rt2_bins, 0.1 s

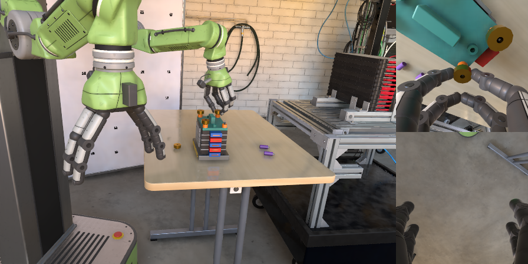R 411 -423 885, 0 0 -100, 61 79 0, 126, tips 18 -74 147, 18 74 147, -18 74 147, -18 -74 147. L 533 167 836, 17 23 -96, -81 59 0, 19, tips 18 18 146, 18 -17 146, -18 -7 143, -18 5 143. Base. Camera 606 -847 1099, -14 93 -33, 98 17 5

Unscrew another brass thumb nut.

0 128 128 128 128 128 128 0 128 128 128 128 128 128 128 128 128 128 128 128 125 128 128 128 128 173 246 128 128 128 128 128 128 128 128 128 128 128 128 128 128 128
